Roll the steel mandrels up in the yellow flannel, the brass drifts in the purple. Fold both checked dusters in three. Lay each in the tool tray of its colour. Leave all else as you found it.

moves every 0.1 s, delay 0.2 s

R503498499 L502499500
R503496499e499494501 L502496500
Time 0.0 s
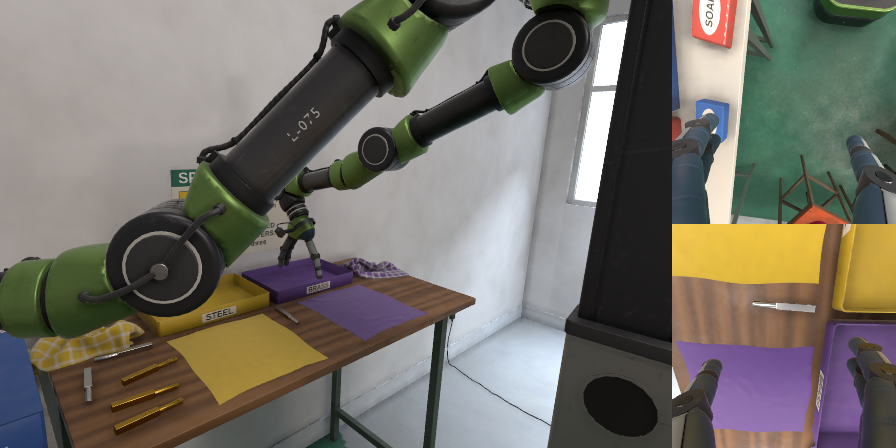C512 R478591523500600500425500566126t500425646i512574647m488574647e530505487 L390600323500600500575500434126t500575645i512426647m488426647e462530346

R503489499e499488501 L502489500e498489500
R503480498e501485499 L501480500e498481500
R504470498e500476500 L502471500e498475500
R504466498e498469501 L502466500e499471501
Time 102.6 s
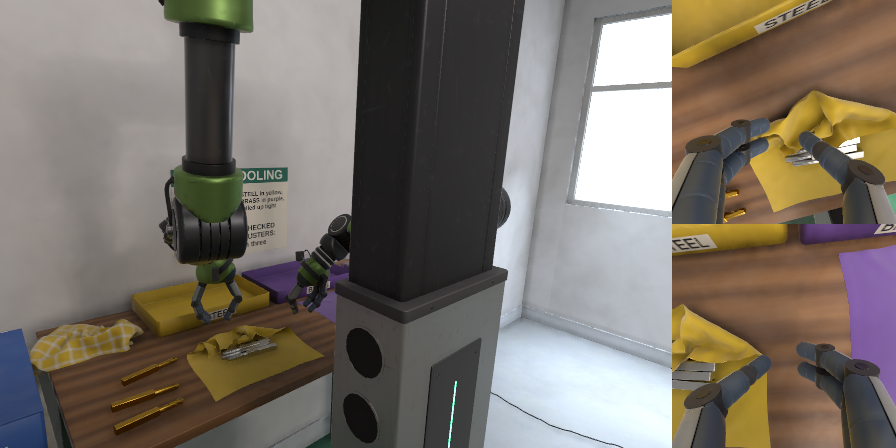C512 R480609493477594527574499567022t500480644i512520646m488520646e567529435 L430608473500600500595500530030t500524646i512477647m488477647e454535394

R469496474492500494500t500498502i500501501m500501501 L485501475500488501500
R469497474492500494500t500501500i500498500m500498500 L485501475500488501500
R470499475492500493500t500496502i500503501m500502501 L485501474500487500500
R470500475492500493500t500497501i500502501m500502501 L485502474500487500500
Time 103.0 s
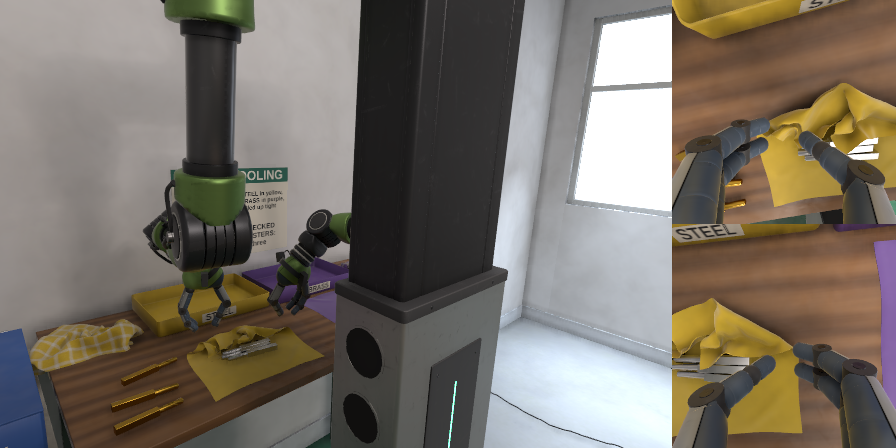C512 R470607485483597519575500567019t500482645i512518646m488518646e564532444 L425608465500600500590500543030t500524646i512477647m488477647e457535388

R469500475492500493500 L486502474500487500500
R469502474491500493500 L486502475500487500500
R470503475491500493500 L486501475500488500500
R473504477492500493500 L486501477500489501500
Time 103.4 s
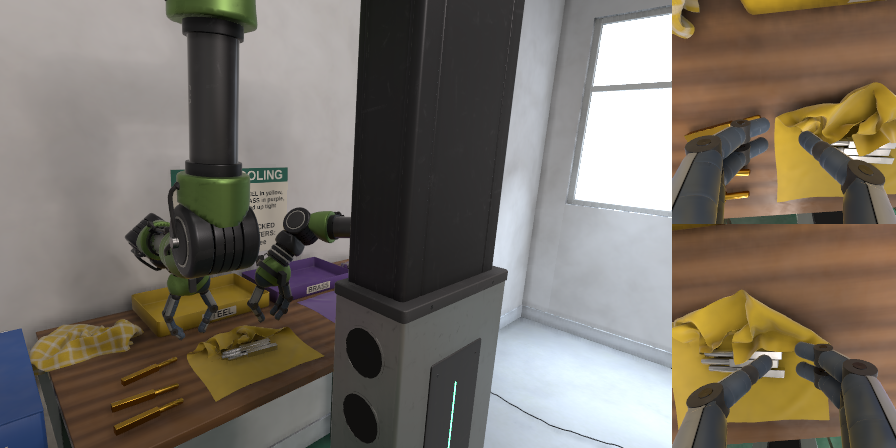C512 R460608478491599511575500567023t500479645i512520647m488519647e556534451 L420609458500600500583500555030t500524646i512477647m488477647e460535383

R476504480493500494500 L488501480500490501500
R481503484494500495500 L491501484500492501500
R487502489 L494500488500494500500
R493501493497500498500
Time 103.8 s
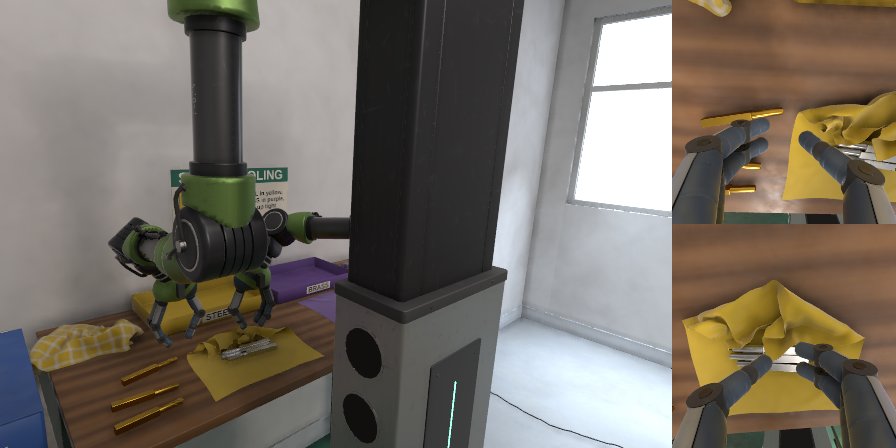C512 R451610471499600502575500566023t500479645i512520647m488520647e546535456 L415610451500600500576500565030t500524646i512477647m488477647e463535381

hold
hold
L501500499
hold
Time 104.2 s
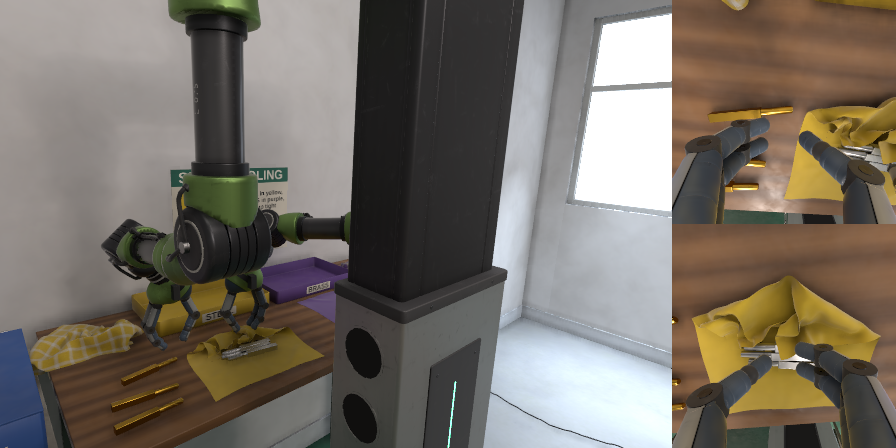C512 R450610469500600500575500566023t500479645i512520647m488520647e544535457 L415610449500600500574500567030t500524646i512477647m488477647e464535380

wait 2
R500503500
R500507500
R501513500
R501517499
R501519499
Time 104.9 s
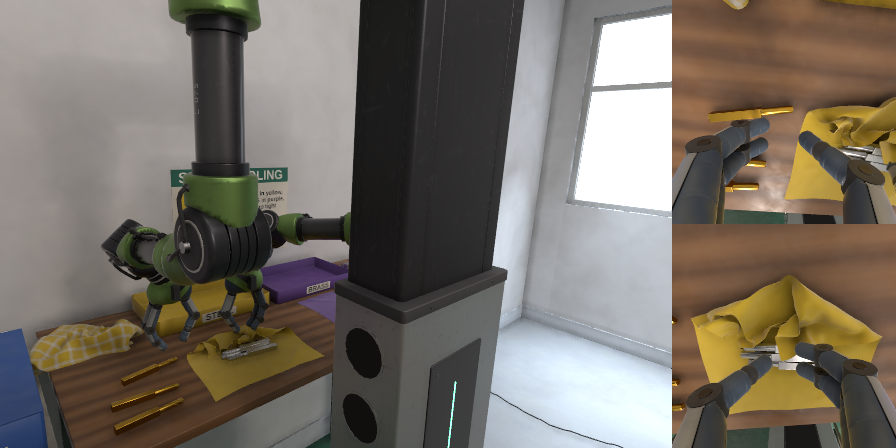C512 R450612470500600500575500566023t500479645i512520647m488520647e543535457 L415610449500600500574500567030t500524646i512477647m488477647e464535380

R501517499
R501513499
R501510500
hold
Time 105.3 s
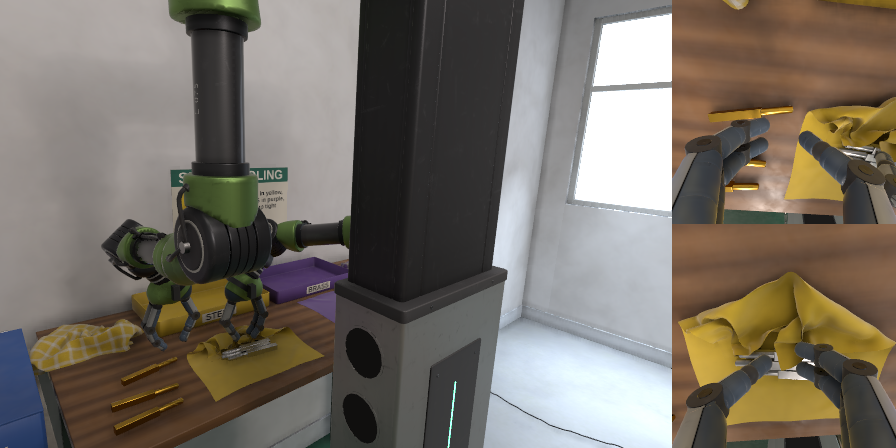C512 R450617469500600500575500566023t500479645i512520647m488520647e542535457 L415610449500600500574500567030t500524646i512477647m488477647e464535380

hold
hold
hold
Rt500505500i500495500m500495500
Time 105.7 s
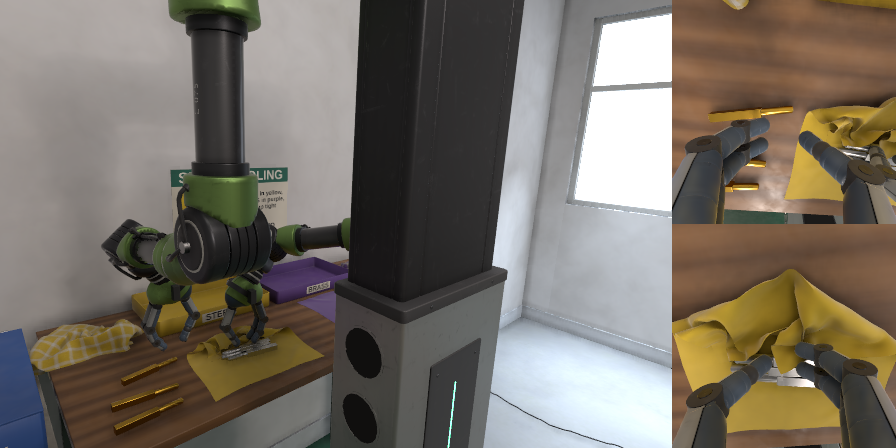C512 R450619470500600500575500566023t500479645i512520647m488519647e541535457 L415610449500600500574500567030t500524646i512477647m488477647e464535380

hold
Rt500505500i500494500m500494500
Rt500505500i500494500m500494500
Rt500505500i500494500m500494500
Rt500505500i500494500m500494500
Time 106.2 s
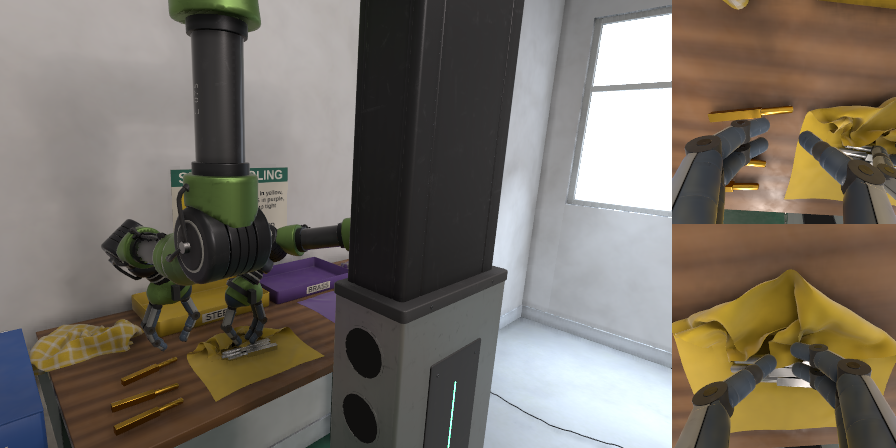C512 R450619470500600500575500566011t500485645i512514647m488513647e541535457 L415610449500600500574500567030t500524646i512477647m488477647e464535380

Rt500505500i500494500m500494500
Rt500505500i500494500m500494500
Rt500505500i500494500m500494500
Rt500505500i500494500m500494500
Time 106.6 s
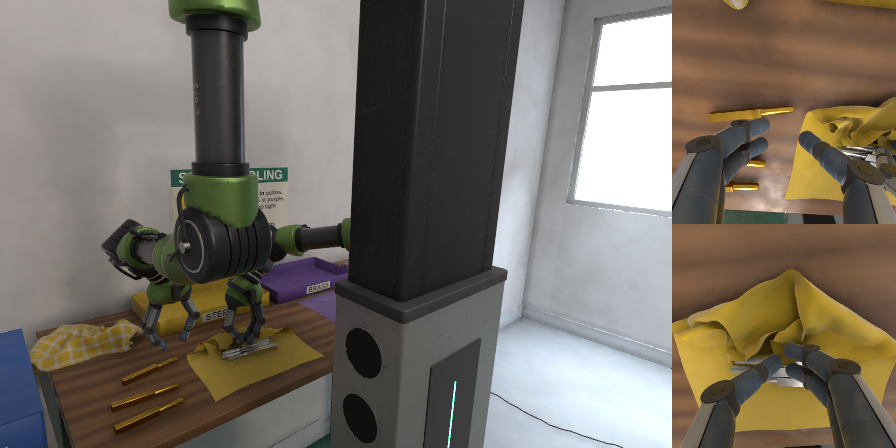C512 R450619470500600500575500566000t500491646i512507647m488507647e541535457 L415610449500600500574500567030t500524646i512477647m488477647e464535380

Rt500505500i500495499m500495499
R501500499t500502499i500498499m500498499
Rt500511494i500490495m500490495
Rt500520488i500483491m500483491
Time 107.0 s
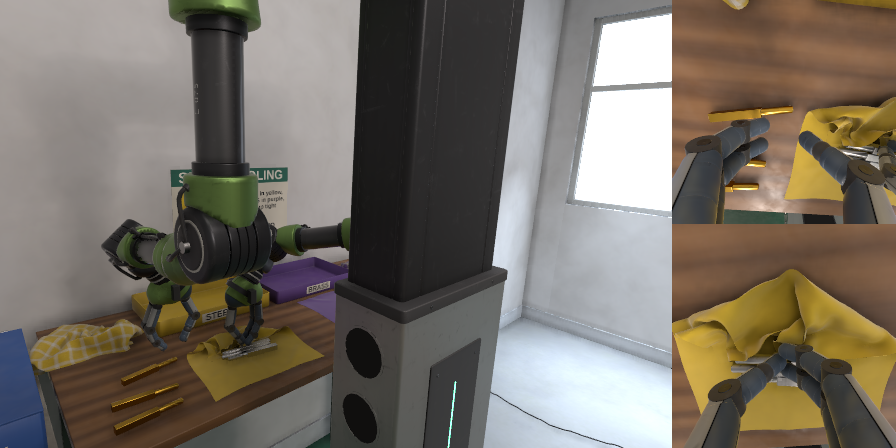C512 R450619470500600500575500566000t500494646i512503647m488503648e541535457 L415610449500600500574500567030t500524646i512477647m488477647e464535380

Rt500525484i500479488m500478488
Rt500523486m500480489
hold
Ri500482490
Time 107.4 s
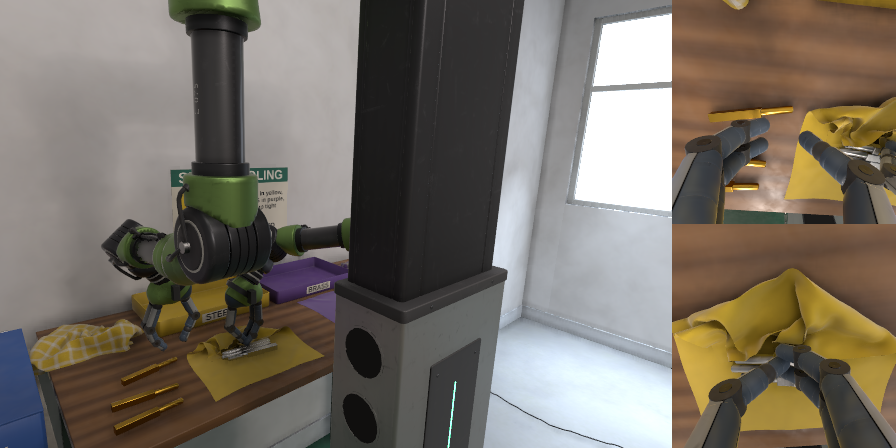C512 R450619469500600500575500566000t500499643i512499646m488499646e541535457 L415610449500600500574500567030t500524646i512477647m488477647e464535380

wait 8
R501496502
R501493504
R501488507
R501484509
R501483509
R501484508
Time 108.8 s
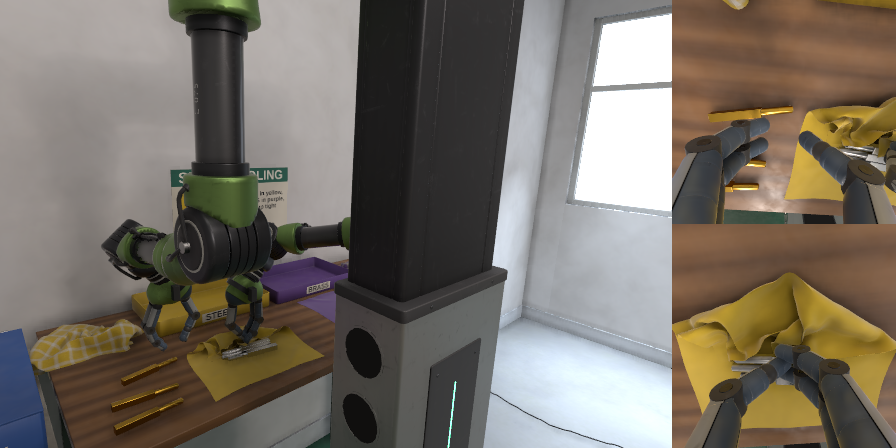C512 R450617471500600500575500566000t500499643i512499646m488499646e542535457 L415610449500600500574500567030t500524646i512477647m488477647e464535380

R501488507t500496502i500505501m500505501
R501491505
R501495503
Rt500506498i500496498m500496498
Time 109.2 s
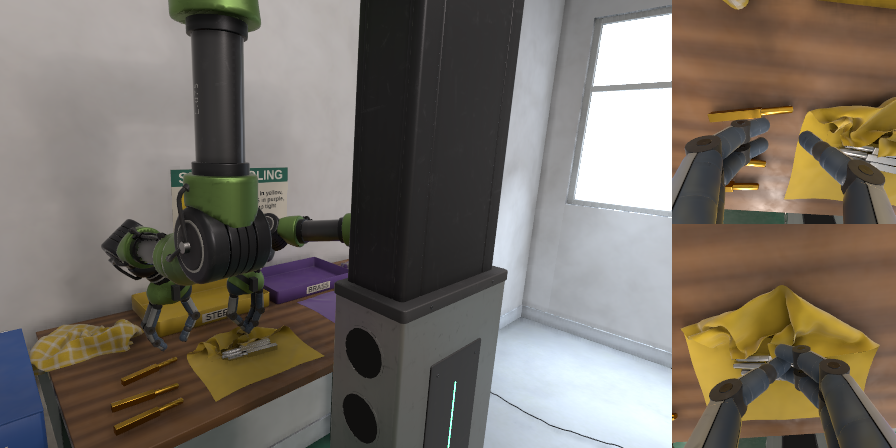C512 R450612474500600500575500566000t500496644i512503647m488503647e542535457 L415610449500600500574500567030t500524646i512477647m488477647e464535380

hold
Rt500501500i500498499m500498499
Rt500497501i500501500m500501500
hold
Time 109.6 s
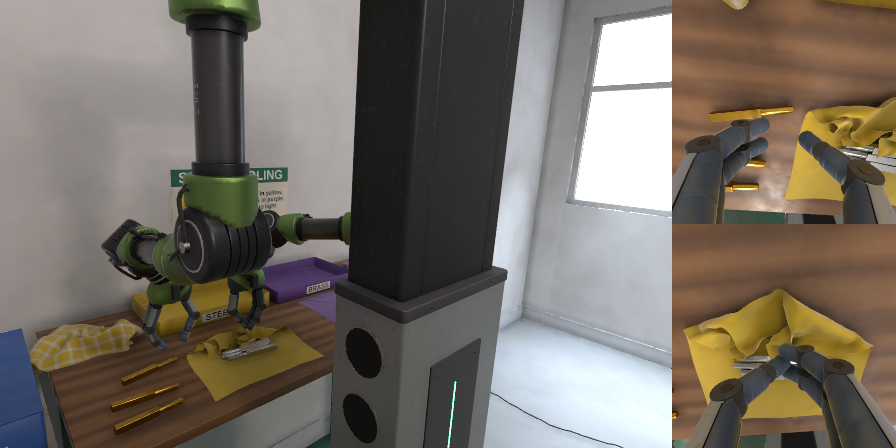C512 R450611474500600500575500566000t500496644i512504647m488503646e542535457 L415610449500600500574500567030t500524646i512477647m488477647e464535380

hold
Rt500499500
Ri500499500
hold
Rm500499499
hold
hold
Ri500500499
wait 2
Rt500500499i500499500
hold
R499501499 Lt500494500i500505500m500505500
R496503499 L501500500
R493507499 L502500500t500494500i500505500m500505500
R491511499 L503501500t500494500i500505500m500506500
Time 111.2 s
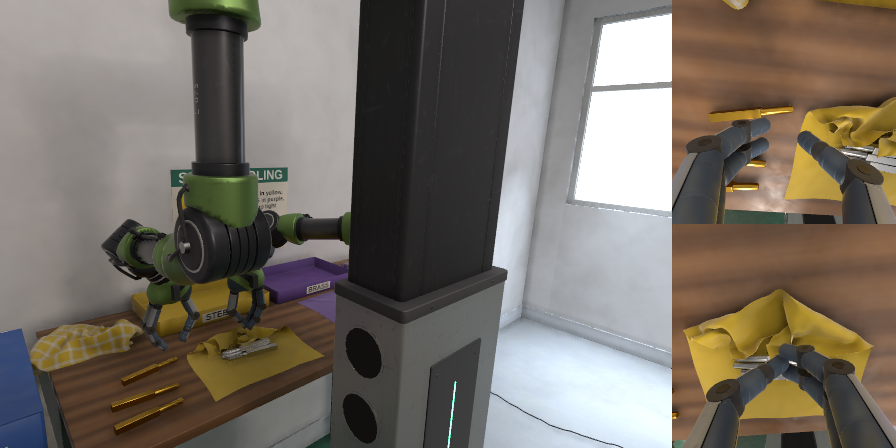C512 R449612474500600500575500566000t500496643i512503646m488503646e541535457 L415610449500600500574500567023t500520646i512480647m488480647e464535380

R491515499 L503501500t500494500i500505500m500506500
R494517499 L503502500t500494500i500505500m500506500
R497518500 L503502500i500505500m500506500
R499517500m500501500 Lt500499500i500502500m500502500
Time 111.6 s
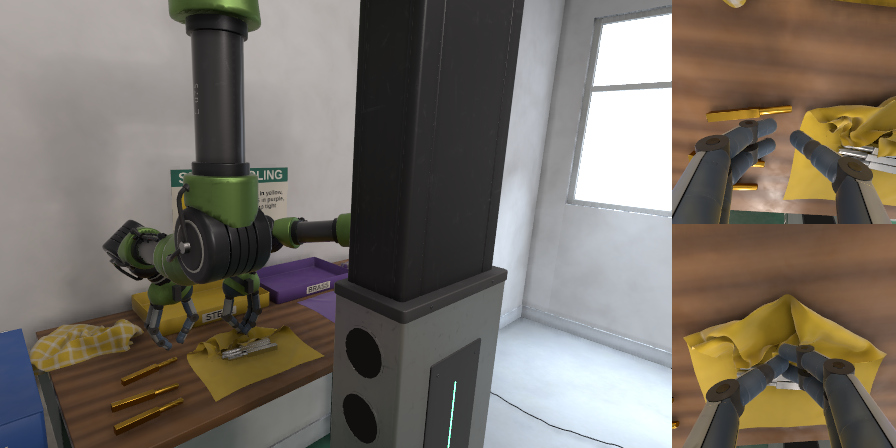C512 R446616474500600500575500566000t500496643i512503646m488503646e538535459 L415610450500600500574500567010t500513646i512486647m488486647e464535380

R500514501 L503501500t500495498i500503499m500504499
R502511500t500505498i500493498m500493498 Lt500499500i500503500m500502500
R502507500t500514493i500486494m500486494
R501504500t500521487i500480489m500480490
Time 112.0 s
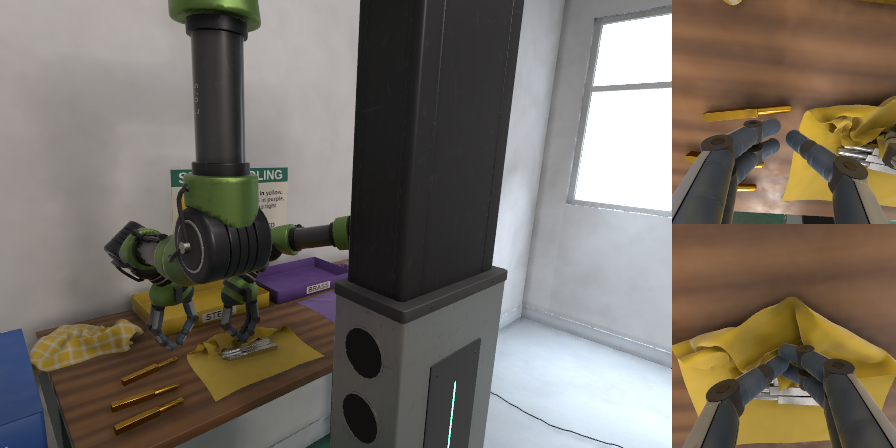C512 R446621474500600500575500566000t500496643i512503646m488503646e536535459 L416611450500600500574500567002t500509645i512489646m488490647e464535380

Rt500521487m500481490
Rt500520488i500482490
hold
Rt500520489m500482491
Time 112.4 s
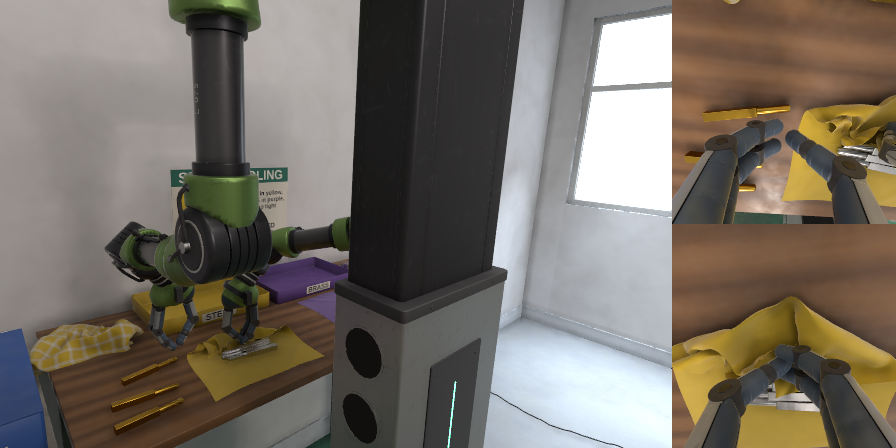C512 R446622474500600500575500566000t500499643i512500645m488500646e535535459 L416611450500600500574500567002t500510646i512491647m488491647e464535380

R501499500i500482490
R501499503m500482490
R501500507t500520488 L502499499
R500500513
R500500518 L503500500
R500499521 L503501501
R500499522 L504501501
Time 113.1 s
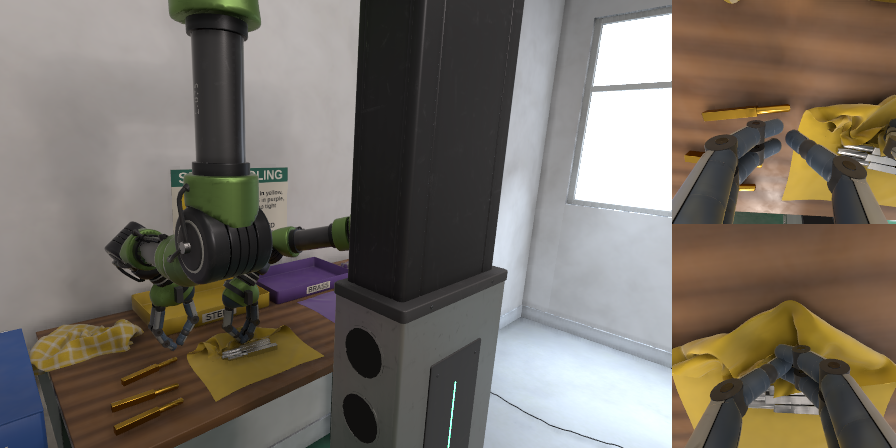C512 R446622478500600500575500566000t500499643i512499646m488499646e534535460 L416611450500600500574500567002t500510646i512491647m488491647e464535380

R500500522 L505501502
R500500522 L506501502
R500500523 L507501503
R500499522 L507502503
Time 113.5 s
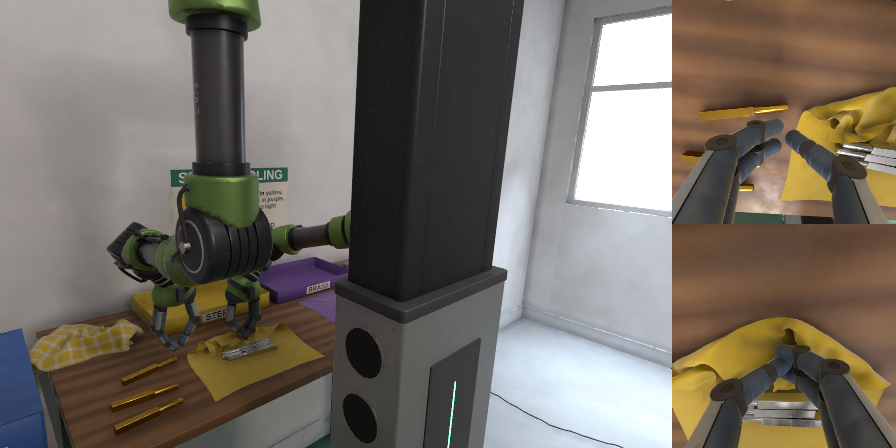C512 R446622484500600499575500566000t500499643i512499646m488499646e532535462 L417611450500600500574500567002t500510646i512491647m488491647e464535379

R500500522 L507502504
R499499523 L508502505
R500500523 L509502506
R501500523 L510503506
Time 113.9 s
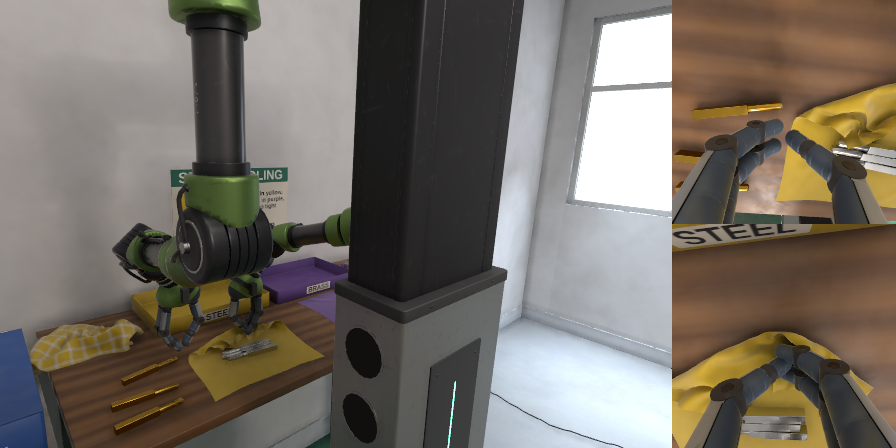C512 R446622491500600499575500566000t500499643i512499646m488499646e529534465 L419612451500600500574500567002t500510646i512491647m488491647e464535379

R500499522 L511503507
R500499522 L512504507
R500499522 L512504508
R500500523 L513504509
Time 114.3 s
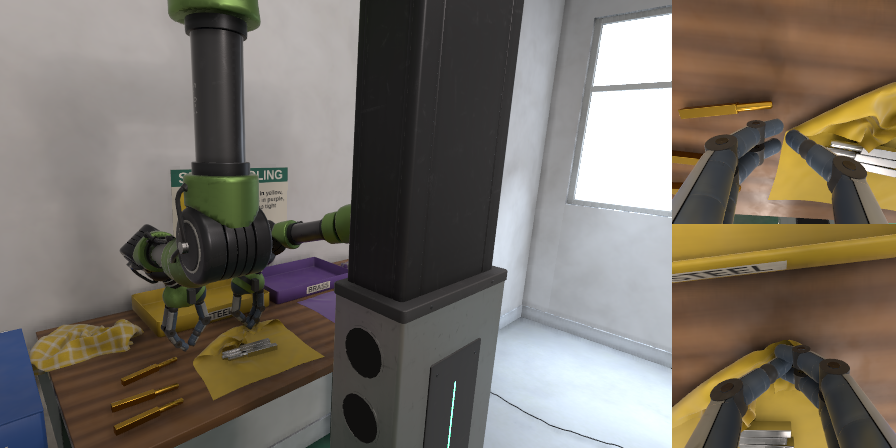C512 R446622499500600499575500566000t500499643i512499646m488499646e526533468 L422613453500600500574500567002t500510646i512491647m488491647e464535379

R500500523 L513504510
R500500522 L514505510
R500500520 L513505510
R500500517 L512504509
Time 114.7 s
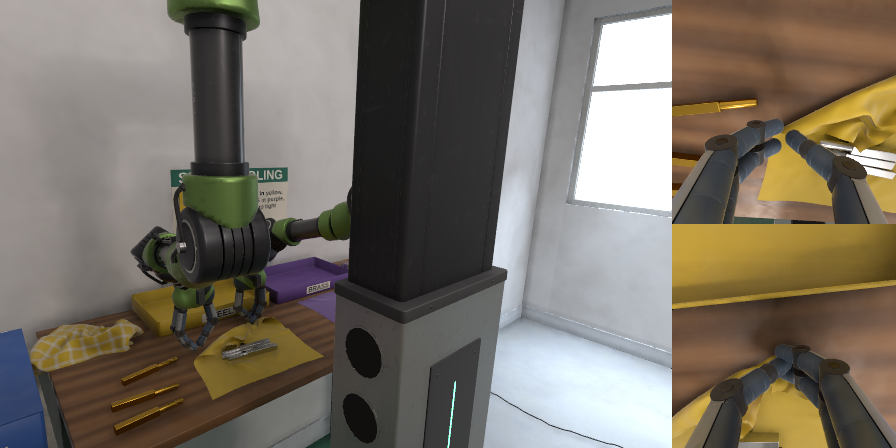C512 R446622506500600499575500566000t500499643i512499646m488499646e523532472 L426615456500600500574500567002t500510646i512491647m488491647e464535379

R500499514 L510503507
R500500510 L508502505
L505501503
hold
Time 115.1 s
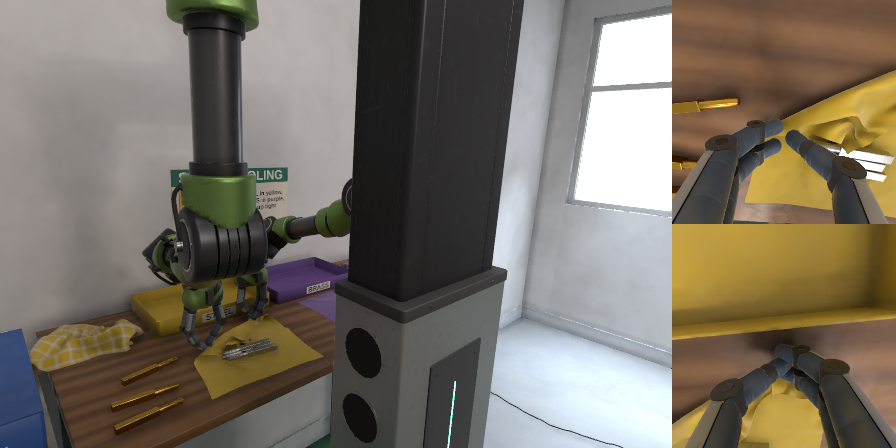C512 R446622511500600499575500566000t500499643i512499646m488499646e521531474 L430616459500600500574500567002t500510646i512491647m488491647e463535379

hold
R501499500
hold
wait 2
L505499503
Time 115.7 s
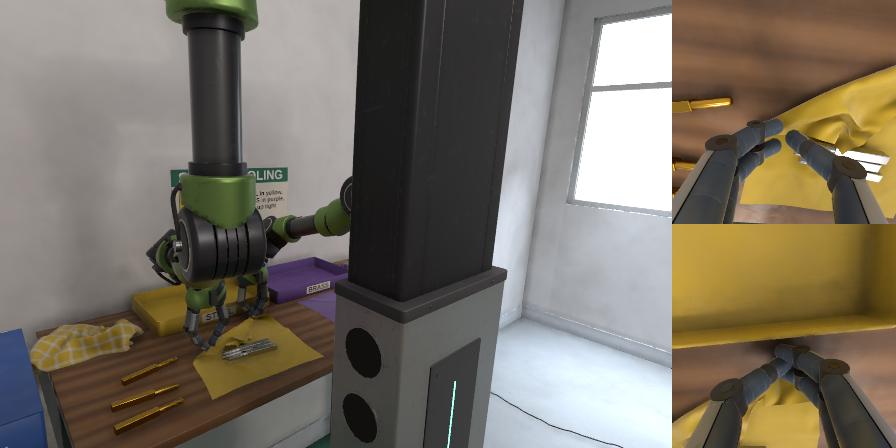C512 R446622513500600500575500566000t500499643i512499646m488499646e520531475 L431616460500600500574500567002t500510646i512491647m488491647e463535379

L509499507
L515498512
L519498516
L521498518
L521499519
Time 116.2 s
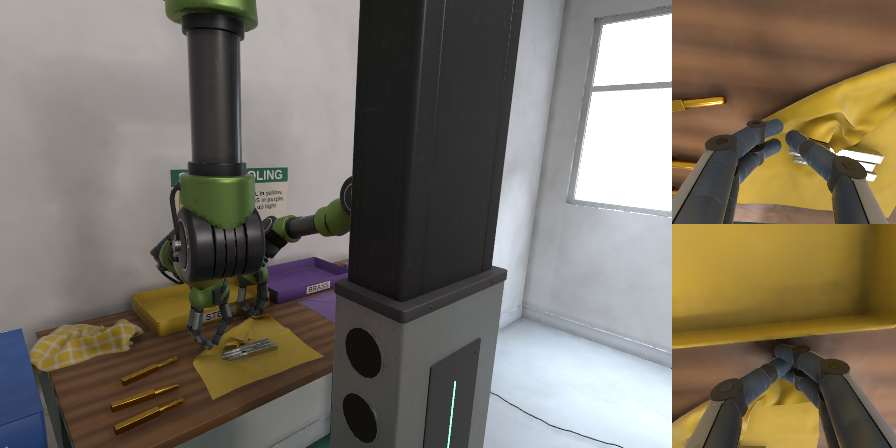C512 R446622513500600500575500566000t500499643i512499646m488499646e520531475 L434616463500600500574500567002t500510646i512491647m488491647e462535379

L521502520500500500500
L520505519
L515510515
L510513509
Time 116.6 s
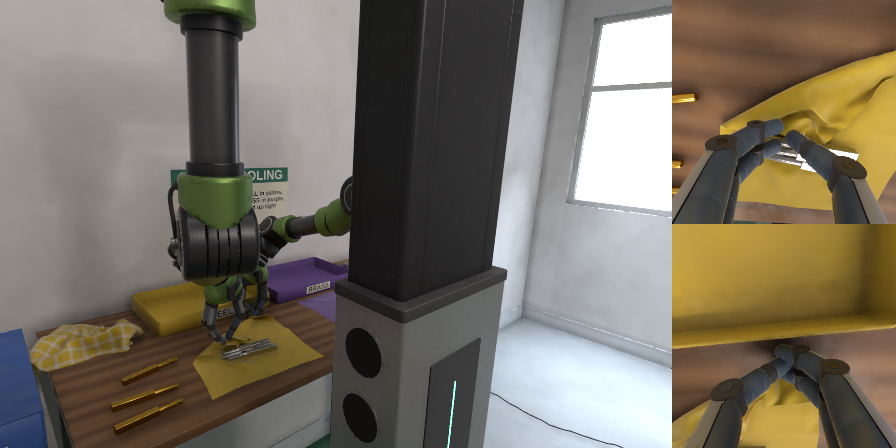C512 R446622513500600500575500566000t500499643i512499646m488499646e520531475 L440616468500600500574500567002t500510646i512491647m488491647e461535382

L506514504
L503512501
hold
L501504499
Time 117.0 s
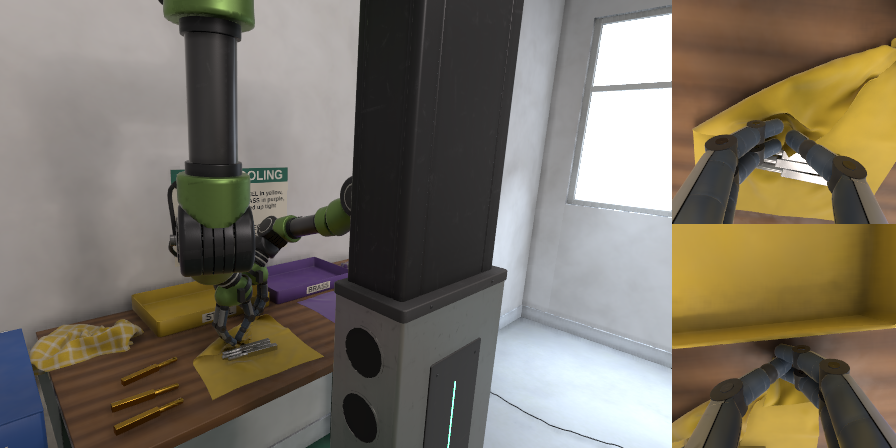C512 R446622513500600500575500566000t500499643i512499646m488499646e520531475 L443620472500600500574500567002t500510646i512491647m488491647e460535384

hold
hold
hold
L497500500
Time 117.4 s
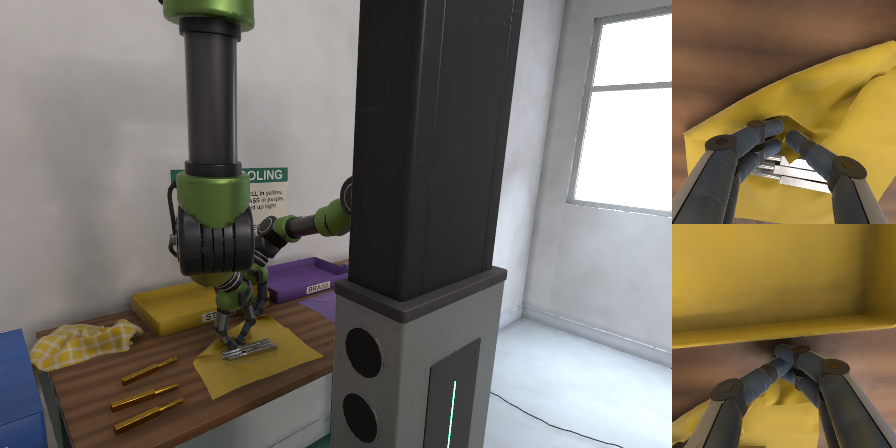C512 R446622513500600500575500566000t500499643i512499646m488499646e520531475 L443622472500600500574500567002t500510646i512491647m488491647e460535384

L493500501
L487500501
L482499502
L479499503
L478499503
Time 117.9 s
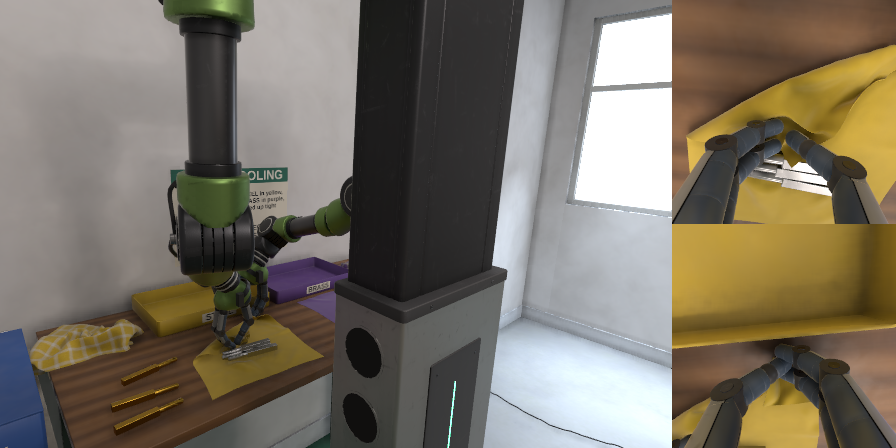C512 R446622513500600500575500566000t500499643i512499646m488499646e520531475 L441622472500600500574500567002t500510646i512491647m488491647e459535386

L478500502
L478500502
L478499503
L478499502
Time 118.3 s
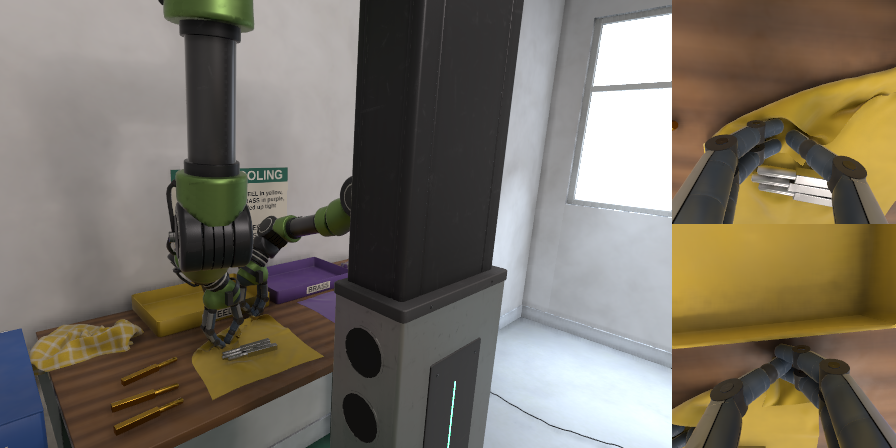C512 R446622513500600500575500566000t500499643i512499646m488499646e520531475 L434622473500600500574500567002t500510646i512491647m488491647e457535390

L477499503
L477500503
L478500502
L478499503
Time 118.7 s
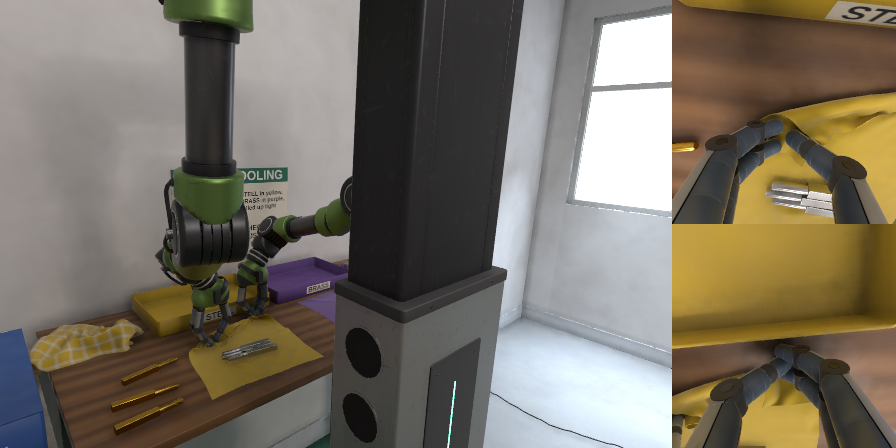C512 R446622513500600500575500566000t500499643i512499646m488499646e520531475 L426622475500600500574500567002t500510646i512491647m488491647e454535394

L478499502
L478499503
L478500502
L478500503
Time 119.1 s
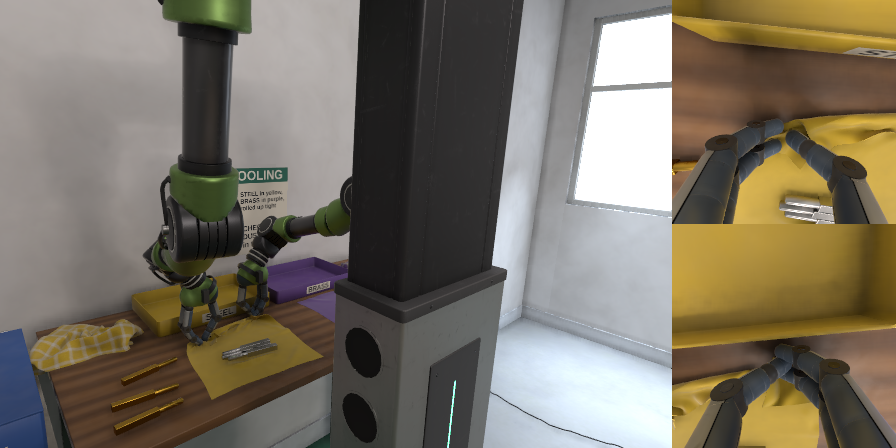C512 R446622513500600500575500566000t500499643i512499646m488499646e520531475 L419622476500600500574500567002t500510646i512491647m488491647e450534397

L478499503
L478499503
L479499502m500499500
L482500501
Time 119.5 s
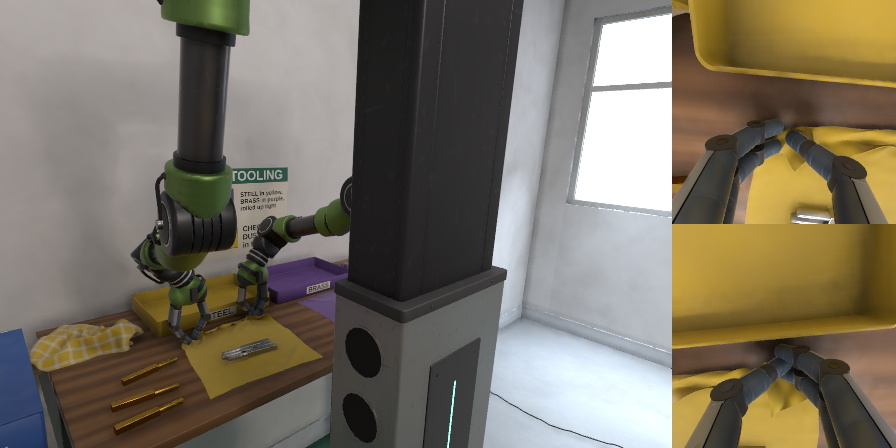C512 R446622513500600500575500566000t500499643i512499646m488499646e520531475 L411622477500600500574500567002t500510646i512491647m488491647e446533402

L486500501
L491499501
L495499501
hold
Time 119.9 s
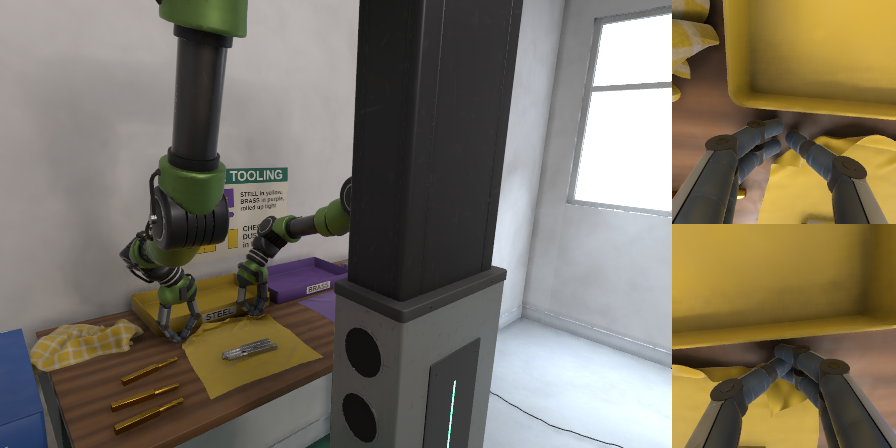C512 R446622513500600500575500566000t500499643i512499646m488499646e520531475 L406622478500600500574500567003t500510646i512491647m488490647e443531404

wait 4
L501499499
hold
R500497499 L501497499
R500493497 L501493499
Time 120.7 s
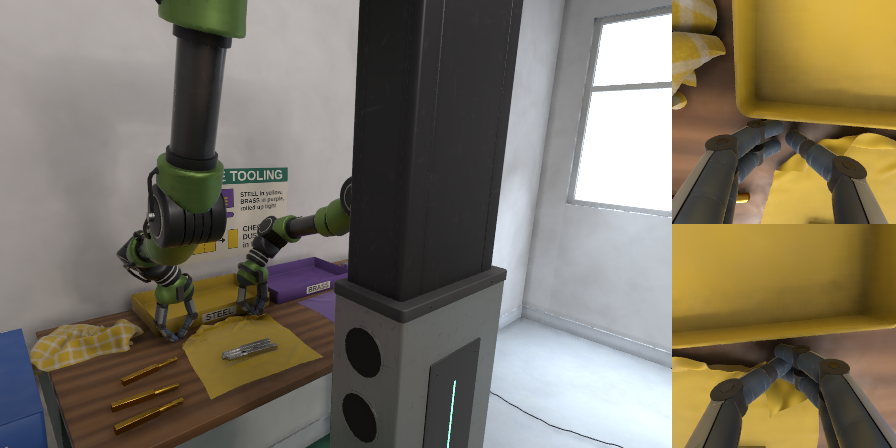C512 R446622513500600500575500566000t500499643i512499646m488499646e520531475 L405622478500600500574500567003t500510646i512491647m488490647e443531405

R501489495 L500489499
R501487493 L500487499
R501487493 L500487499
R501487493t500495502i500505501m500505501 L501486499
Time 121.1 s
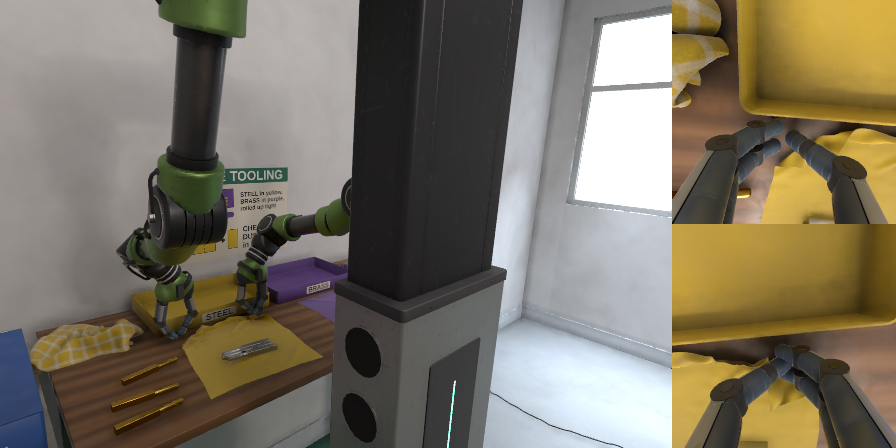C512 R445620512500600500575500566000t500499643i512499646m488499646e522532473 L405620478500600500574500567003t500510646i512491647m488490647e443532404

R500488495 L500488499
Rt500495502i500504501m500505501
R501496497t500498501i500501500m500501500
Rt500499500
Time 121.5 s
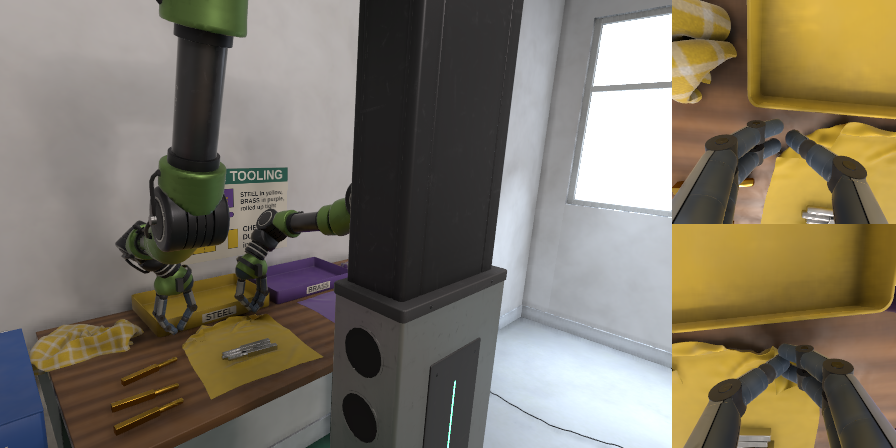C512 R445616510500600500575500566000t500497644i512503647m488504647e523532472 L405616478500600500574500567003t500510646i512491647m488490647e444532403

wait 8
Rt500498500
Ri500501500m500501500
hold
R501500498i500501500m500501500 L504499500
R503500495 L510499500
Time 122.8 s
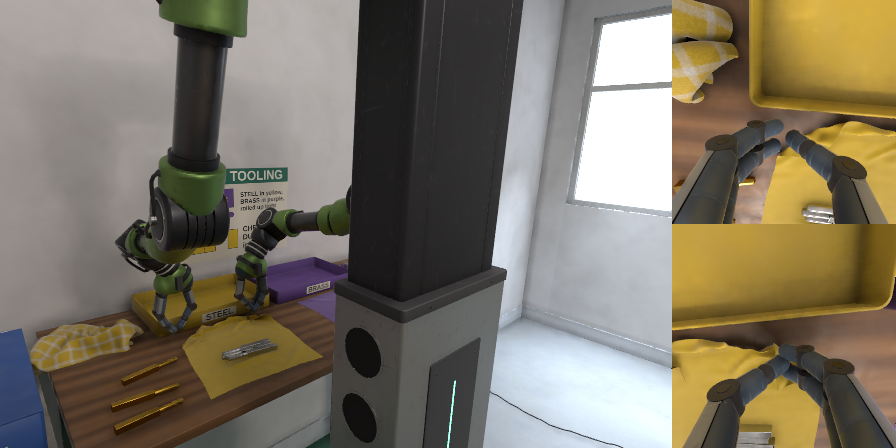C512 R446616510500600500575500566000t500497643i512503646m488503646e524532471 L405616478500600500574500567003t500510646i512491647m488490647e444532403

R505501491 L518500500
R507502487 L526501500
R507504486 L531503501
R506507488 L532504502
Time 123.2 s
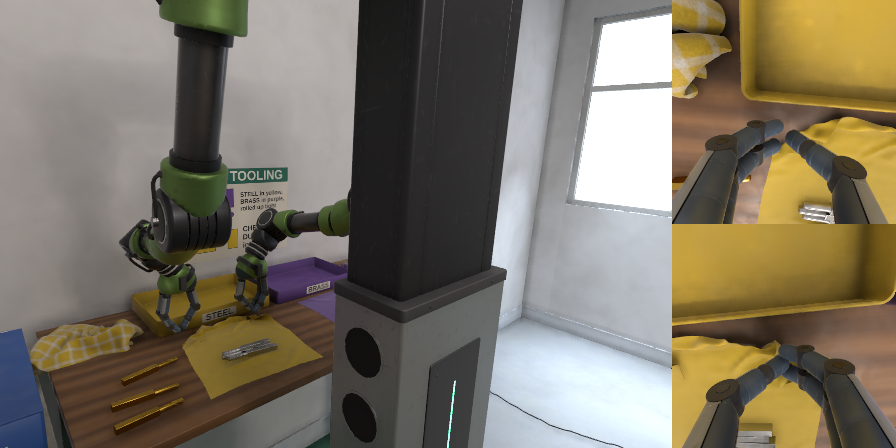C512 R446616508500600500575500566000t500497643i512503646m488503646e525533470 L409616478500600500574500567003t500510646i512491647m488490647e447533401

R505509491 L528507502
R503511494t500506497i500492497m500492497 L522510502
R501511496t500515492i500485493m500485493 L516512501
R501510498t500520488i500481490m500481490 L511513500
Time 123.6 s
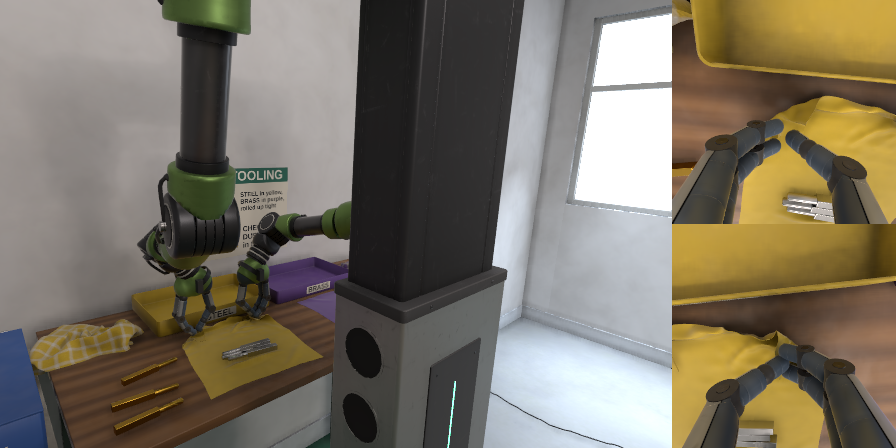C512 R448620504500600500575500566000t500497643i512502646m488502646e527533468 L419619478500600500574500567003t500510646i512491647m488490647e450534398

R500507499m500482490 L507511500
R501504499t500519489i500483491
Ri500483491m500483491
hold
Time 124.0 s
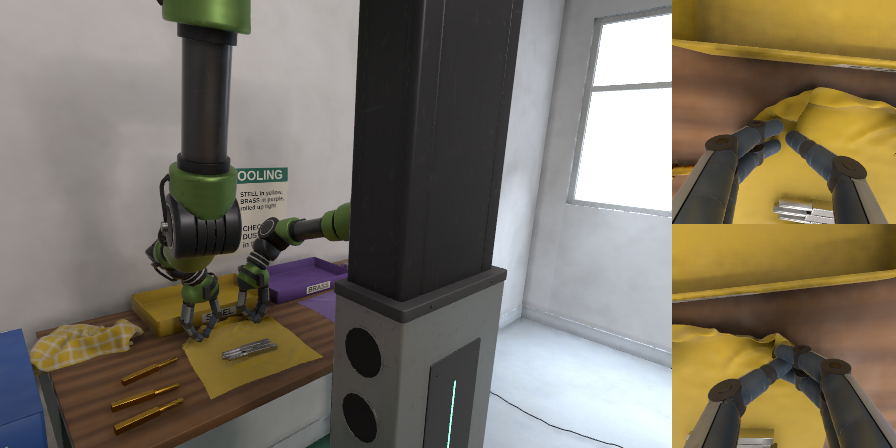C512 R448622504500600500575500566000t500500642i512500645m488499645e526533469 L421622479500600500574500567003t500510646i512491647m488490647e451534399

hold
Rt500519489i500482490m500482490
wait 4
R501499503 L497499499
R502499507 L492499498
R503500512 L486499497
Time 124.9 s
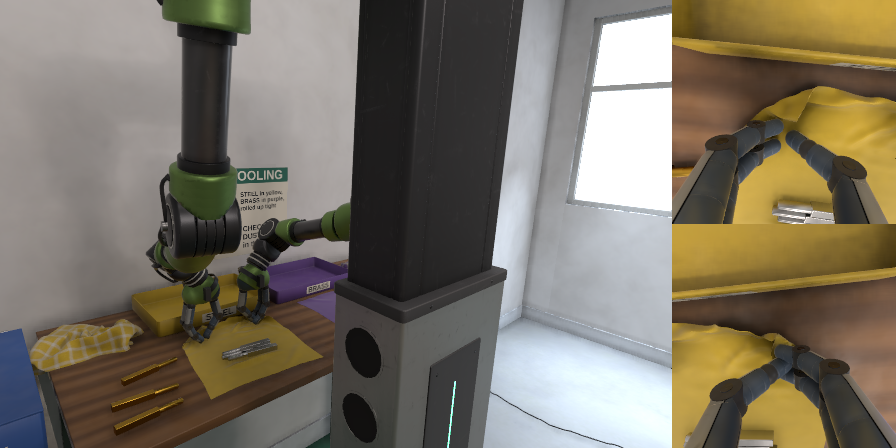C512 R448622504500600500575500566000t500500643i512499645m488499645e526533469 L421622479500600500574500567003t500510646i512491647m488490647e450534399

R504500517 L481500496
R504500520 L478500495
R504500521 L476500495
R504499521 L475499495
